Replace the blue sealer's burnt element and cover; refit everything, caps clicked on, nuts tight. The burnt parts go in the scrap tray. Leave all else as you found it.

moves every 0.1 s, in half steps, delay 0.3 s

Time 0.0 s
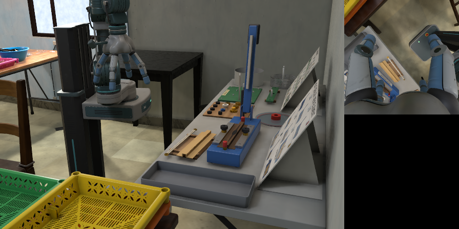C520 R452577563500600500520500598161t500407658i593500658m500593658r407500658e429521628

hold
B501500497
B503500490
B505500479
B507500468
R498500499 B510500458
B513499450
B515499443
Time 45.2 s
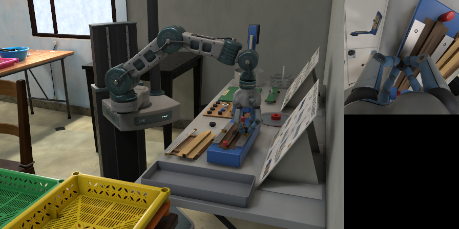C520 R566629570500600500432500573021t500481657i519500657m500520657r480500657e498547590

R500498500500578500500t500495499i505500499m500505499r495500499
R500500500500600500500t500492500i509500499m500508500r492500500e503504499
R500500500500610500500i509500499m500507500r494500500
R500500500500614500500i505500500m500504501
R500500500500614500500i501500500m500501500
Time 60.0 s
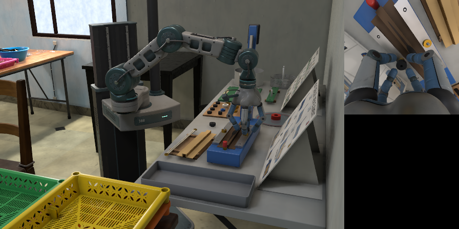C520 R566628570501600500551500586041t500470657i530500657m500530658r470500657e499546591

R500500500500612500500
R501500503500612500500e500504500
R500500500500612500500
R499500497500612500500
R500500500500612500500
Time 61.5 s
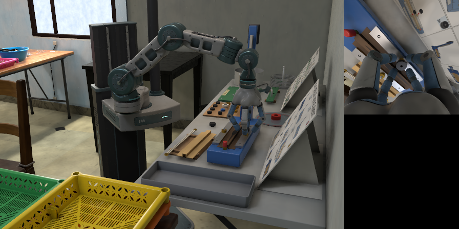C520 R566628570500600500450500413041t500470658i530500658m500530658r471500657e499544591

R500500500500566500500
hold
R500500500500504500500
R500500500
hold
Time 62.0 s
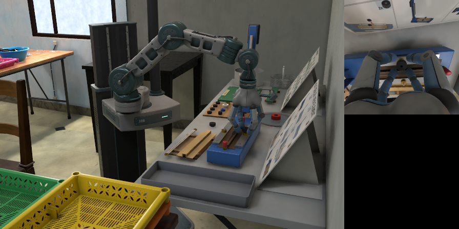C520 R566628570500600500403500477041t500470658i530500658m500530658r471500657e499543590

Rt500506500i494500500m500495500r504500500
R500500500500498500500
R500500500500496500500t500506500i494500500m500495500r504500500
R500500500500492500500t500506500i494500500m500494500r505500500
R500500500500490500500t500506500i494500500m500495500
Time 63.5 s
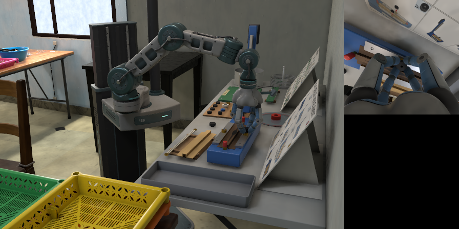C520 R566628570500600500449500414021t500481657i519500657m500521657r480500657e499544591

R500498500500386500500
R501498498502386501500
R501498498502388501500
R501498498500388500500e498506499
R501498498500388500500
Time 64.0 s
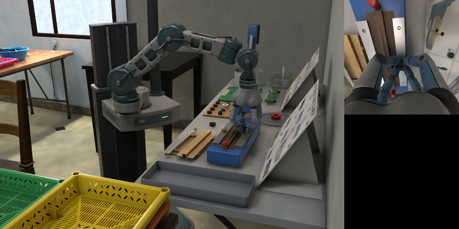C520 R566628570500600500549500413021t500481657i519500657m500520657r480500657e499545590

R501498498500388500500
R503498499500386500500
R502498501501386498500e496506500
R502498501501388498500
R502498501498388499500
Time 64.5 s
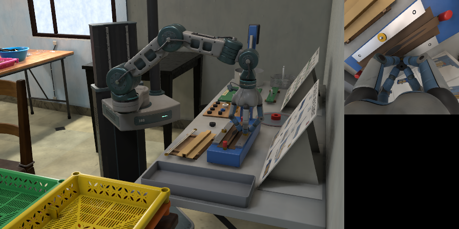C520 R566628570499600500600501497021t500481657i519500657m500520657r480500657e499545590

R502498501498386499500
R502498501500386500500
R502498501500386500500
R502500501500386500500e495506502
R502498501500388500500
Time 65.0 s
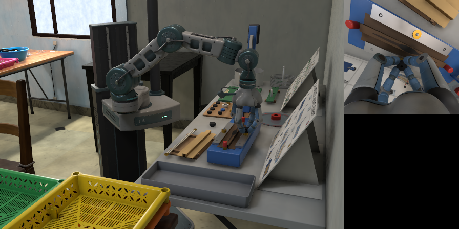C520 R566628570500600500553500585021t500481657i519500657m500520657r480500657e499546590

R501496503500388500500
R499496502500388500500
R500494500501394498500
R500496500501432498500
hold
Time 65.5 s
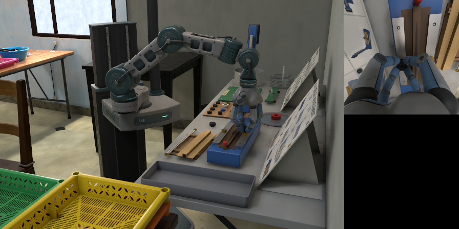C520 R566628570499600500453500588021t500481657i519500657m500520657r480500657e499546590

hold
Rt500522487i467500478m501467479r530500480
R500498500t500518491i473500485m501474485r524500486
R500492500m501474485e500504500
R498486504m501474485e495504502
R492474516500508500500i473500484m501474485
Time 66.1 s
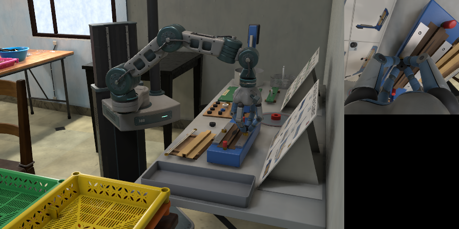C520 R566627570500600500422500563021t500481657i519500657m500521657r480500657e498546590

R482468534500522500500
R473476553499550502500
R468490569499576502500t500520489i469500481m501470482r527500483
R466498572500594500500t500522487i466500478m501467479r530500481
R468500573500602500500t500525485i463500475m501464476r533500478
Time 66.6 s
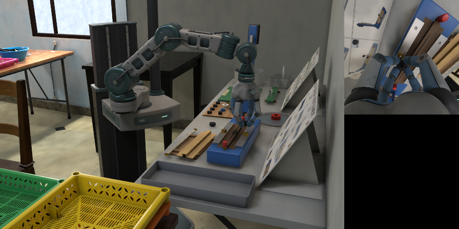C520 R563622575500600500430500572021t500481657i520500658m500521657r480500657e494542594

R470502572502606501500m501464476
R472502573502606501500t500524486i464500475m501464476e470490530
R474504574502606501500m501464476e475494530
R476506575502606501500m501464476e482494529
R480508575502606501500m501464476e485494528
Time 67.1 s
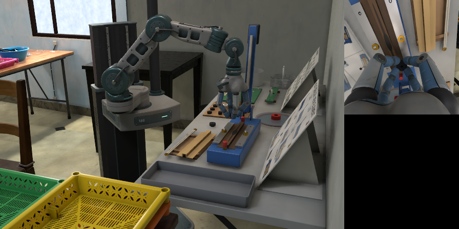C520 R555621594500600500512500599021t500481657i519500658m500520657r480500657e485536603

R485508575502606501500m501464476e489498528
R486510577502606501500m501464476e494500528
R488512576502606501500m501464476e498502528
R491516575500606500500m501464476e505498527
R494518574500606500500m502464476e514494522
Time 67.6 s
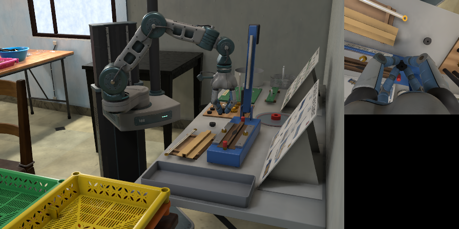C520 R549623614500600500589500545021t500481657i519500658m500520657r480500657e481535611

R498524574502606501500m502464476e519496520
R499528572502606501500m502464476e523502522
R498536570500604500500m502464476e527502524
R500548566500600500500m502464476e530508525
R501562549501576498500m502464476e533516524
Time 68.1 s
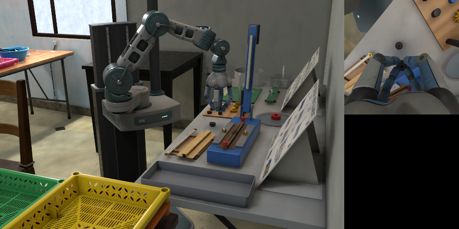C520 R548628634500600500587500451020t500481657i519500658m500520657r480500657e484535618

R500568533501548498500m502464476e533516520
R499560515503524499500m502464476
R500546504m502464476
R498524499m502464476
Rt500522488i466500478m502467479r530500480
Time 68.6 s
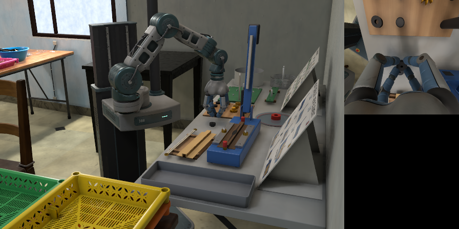C520 R548643648500600500537500407020t500481657i519500658m500520657r480500657e493539624

R500500500t500518491i471500483m502472484r526500485
Rt500517491i473500484m502474485r524500486
Rt500513494i479500489m502480489r519500490
Rt500505498i493500497m501493497r507500497
Rt500499500i501500500m500501500r499500500
Rt500497500i503500500m500503500r497500500
Rt500495500i505500500m500505500r495500500
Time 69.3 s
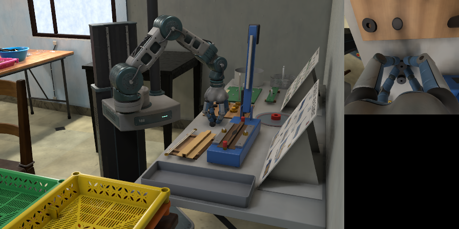C520 R547648648500600501536500407021t500481658i520500658m500521657r479500657e494540624

Rt500489499i511500499m500510499r489500499
Rt500491499i512500499m500507499r491500500
Rt500495500m500504500r496500500
R500496500i502500500r500500501
R500480500i498500501
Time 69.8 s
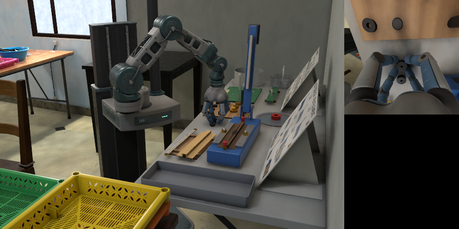C520 R547648648500600501536501407038t500472657i527500658m500529657r471500657e494540624

R501460498
R500434482i498500500
R500418462
R498424433
R500440411
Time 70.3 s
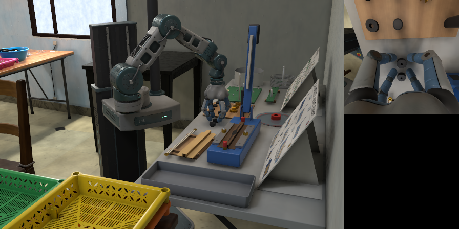C520 R547642648500600501536501407043t500469658i531500658m500531657r469500658e491536622

R498458395
R498470391
R497480388
R498488386
R498492386
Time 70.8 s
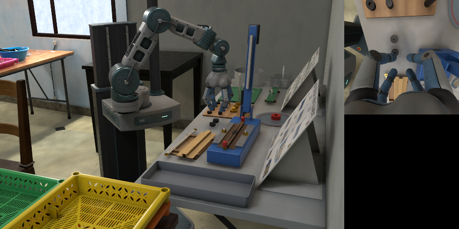C520 R547625626500600501536501407043t500469658i530500657m500531657r469500658e482530612

R498496386
R498500386e499516464
R499508389
R499518409
R501530436
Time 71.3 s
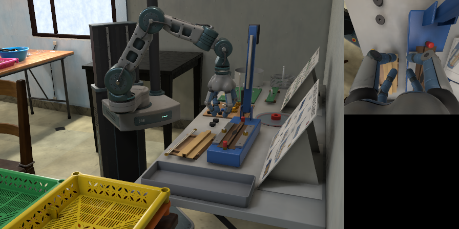C520 R547623596500600501536501407043t500469658i530500657m500531657r469500658e480531601

R500544467
R499548488
R500532500
R499512502498500499500
hold
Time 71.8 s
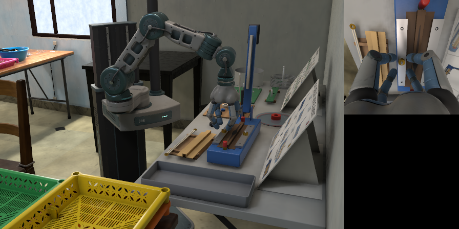C520 R547630578500600501536501407043t500469658i530500657m500531657r469500658e484536595

hold
Rt500505500i495500500m500495500r505500500
hold
Rt500505500i500500499m500498500r505500500
Rt500503498i494500497m500494497r506500497
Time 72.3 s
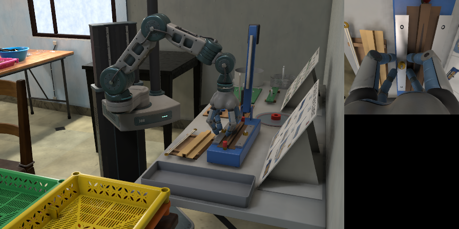C520 R547633578500600500536500407041t500470658i530500657m500530657r470500658e484536595

Rt500505497i491500496m500491496r508500496
hold
Rt500503499i494500499r505500498
Rt500502499i495500498r505500498
Rt500503499i494500498m500494498r506500498
R500500500i493500497m500493497r508500497
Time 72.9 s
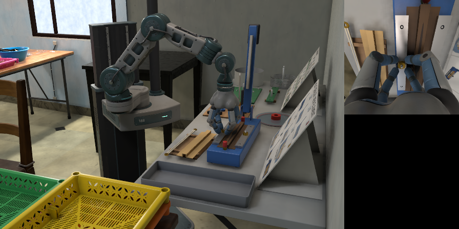C520 R547633578500600500536500407029t500476656i524500656m500524656r476500656e484536596

R500490500t500504499i492500497m500492497r509500497
R500474500t500505498i490500496m500491496r510500496
R500460500t500506497i489500495m500489495r511500495
R499452502t500507497i488500495m500488495r512500494
R496450514500494500500i487500494m500487494r513500494
R491454529500488500500t500508496i486500493m500486493r515500493
R482466551500472500500
R475480572499456502500t500510495i484500492m500484492r517500491
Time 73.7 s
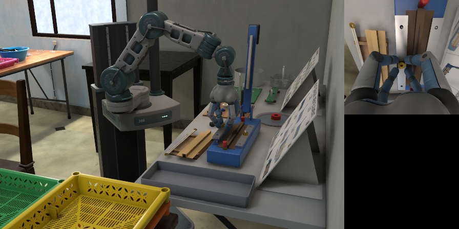C520 R546624579500600500536500407029t500476656i524500656m500524656r476500656e480533597

R472492584499446502500i483500491m500482491r518500491
R471502590502444501500t500511495i481500491m500481491r519500490
R469510589502442501500t500512494i480500490m500480490r520500489
R470516588500442500500t500513494i479500489m500479489r521500489
R472524584500442500500i478500488m500478488r523500488e485498526
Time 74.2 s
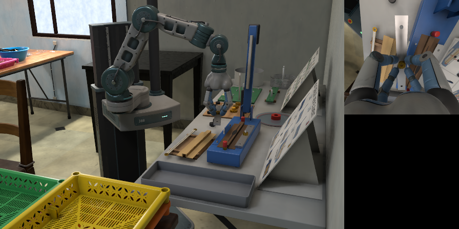C520 R541618596500600499566499425029t500476656i524500656m500524656r477500656e472527604

R473534580502442501500e493502525
R475544568502446501500
R482552553502452501500
R487556538502460501500
R490554526500466500500
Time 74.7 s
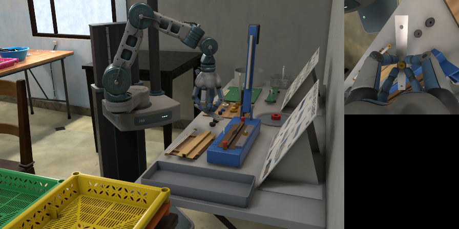C520 R533625618500600500595500470029t500476656i523500656m500524656r477500656e469526611

R493554514500478500500
R495552506500486500500
R493544501499492502500
R494532499m500487493r519500489
R500522500500498500500t500513494m500495498r508500495
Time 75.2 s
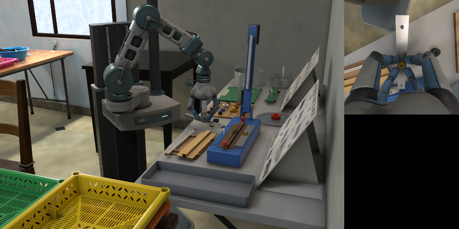C520 R531640626500600500600500499027t500477655i524500656m500523656r476500656e476529614

R501516498
R500508500
hold
hold
Rt500511494i480500489m500498499r506500496
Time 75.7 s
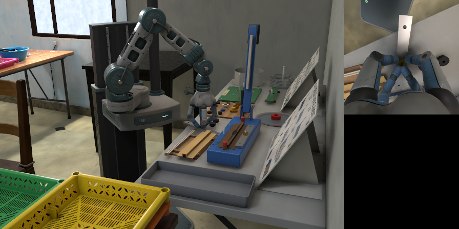C520 R530647626500600500600500502013t500477656i524500656m500509648r489500650e480531615

R498500499t500504498i490500495m500507504r496500502
R498498499t500495501i503500500m500519508r484500506
R500494500t500492502i507500502m500522509r480500507
R500478500t500491502i509500502
R502458496500502500500t500495501
R509436485500510500500i503500501
R521424470500522500500m500501500
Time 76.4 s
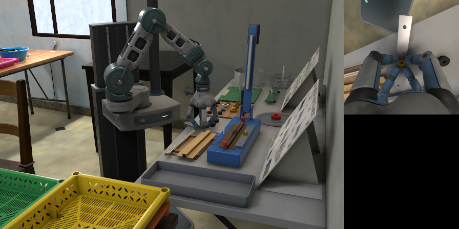C520 R530646626500600500600500502036t500471657i527500657m500526656r474500656e478530615

R536430446500540500500t500501500
R546444426500554500500
R553460415499558502500
R558474410499560502500e533518471
R559482408500560500500e541524469
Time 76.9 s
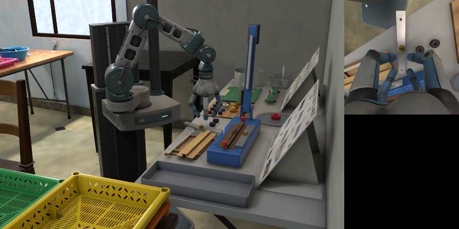C520 R535629618501600500598500481044t500468657i532500658m500531658r469500658e474527609

R558488406500560500500e543524465
R559494406498560499500e552526465
R559498408498558499500e553530463
R558502410498556499500
R554508413498552499500
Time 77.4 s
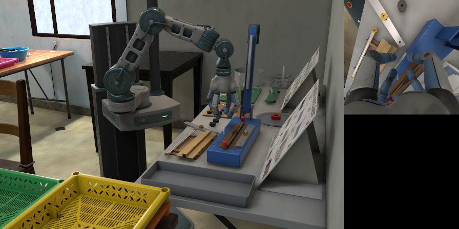C520 R551623594499600501573501432044t500469657i532500658m500531658r469500658e485533600

R547520429498536499500
R533530449499520497500
R516542475
R506548492
R500532500
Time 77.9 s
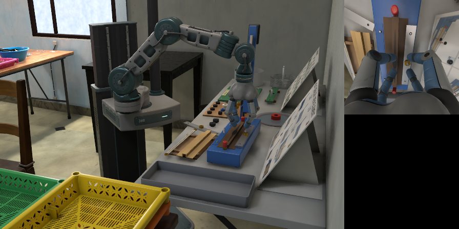C520 R565625572499600501538501407044t500469657i532500658m500531658r469500658e499542591

R499512502498500499500
hold
hold
Rt500505500i494500499m500495500r505500500
hold
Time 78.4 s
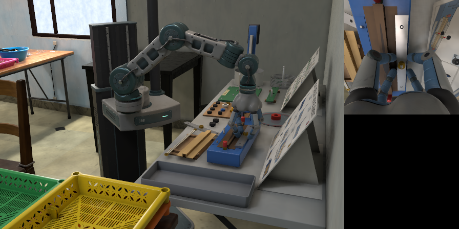C520 R566633570500600500536500407044t500469657i532500658m500531658r469500658e501544590

Rt500505500i494500500m500495500r506500500
Rt500503499i495500498m500495498r505500498
Rt500505497i492500496m500491496r508500496
Ri492500496
Rm500494497
Rt500503499i495500498m500495498r506500498
